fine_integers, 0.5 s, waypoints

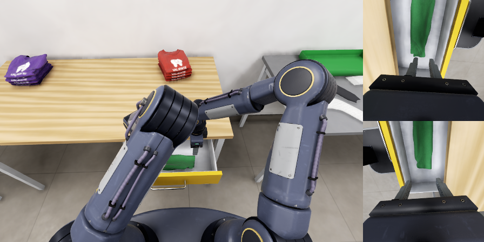R 442 -74 875, 0 -1 -100, 100 0 0, 66. L 431 141 846, 1 0 -100, -100 0 -1, 29. Base. Head -2 52. Camera 49 -3 1556, 61 -2 -79, -4 -100 0
44200,-7423,87519,22166,22173,-31,6591,43091,14081,84624,-22200,22199,-102,2948,0,0,0,-363,9070

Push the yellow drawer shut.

42259,-20985,92671,22704,21699,-26,6591,34264,8617,84842,-21851,21834,-849,2948,1,8,0,-357,9072
